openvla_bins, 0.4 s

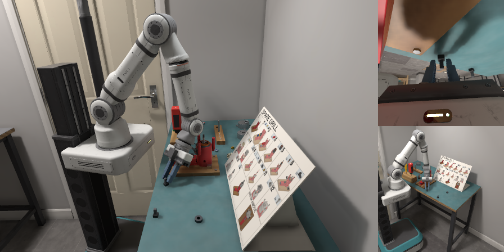R -84 202 897, -43 90 -6, 66 27 -70, 22. Camera 564, -5 -92 -39

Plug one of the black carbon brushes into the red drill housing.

128 128 128 128 128 128 0
